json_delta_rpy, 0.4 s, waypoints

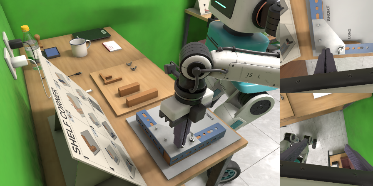R 350 -380 296, 0 0 -100, 0 -100 0, 128. L 421 488 86, 0 0 -100, -88 -47 0, 3. Base. Camera 570 831 548, -8 -77 -63, -99 11 0

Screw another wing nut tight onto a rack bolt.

{"right": {"position": {"x": 0.0, "y": 0.0, "z": 0.1}}, "left": {"position": {"x": -0.2, "y": 0.0, "z": 0.1}, "rotation": {"roll": 0.1, "pitch": -0.3, "yaw": -54.7}, "grip": 0.00}}
